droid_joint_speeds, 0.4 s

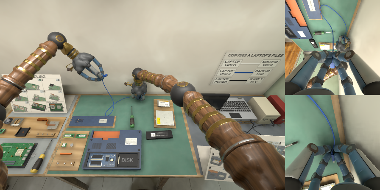R joints -4 72 -100 32 81 -64 100, 872 27 20, 13 -2 -99, 50 -86 9, 18, tips 0 -19 179, 19 0 179, 0 19 179, -19 0 179. L joints 52 73 -72 82 100 -89 -106, 764 268 328, 0 -57 -82, 70 59 -40, 8, tips 0 13 179, 13 0 179, 1 -14 179, -13 0 179. Torso joints 439. Base. Camera 118 4 863, 68 0 -73, 0 -100 0

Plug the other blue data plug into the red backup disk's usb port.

[0.01, 0.00, 0.00, 0.01, 0.00, 0.00, 0.01, 1.00, 0.000, 0.030, -0.019, -0.046, -0.001, -0.030, 0.000, -0.055, -0.030, 0.054, -0.001, -0.031, 0.00, 0.00, 0.00, 0.01, 0.00, 0.00, 0.00, 1.00, 0.000, 0.000, 0.000, 0.000, 0.000, 0.000, 0.000, 0.000, 0.000, 0.000, 0.000, 0.000, 0.000, 0.000, 0.000, 0.000]
